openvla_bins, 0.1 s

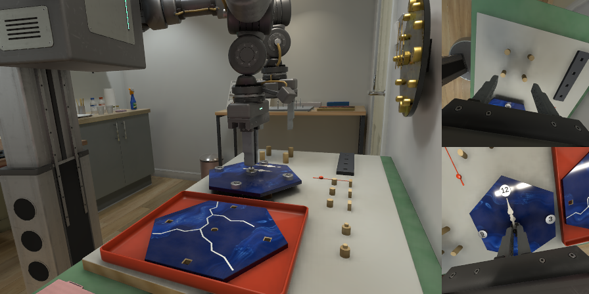R 64 25 584, 5 97 22, -48 22 -85, 9. L 148 -61 751, 6 97 22, 90 5 -43, 70. Base. Camera 234, -5 -97 -22

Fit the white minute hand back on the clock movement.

128 130 129 128 128 128 0 128 128 128 128 128 128 163 128 128 128
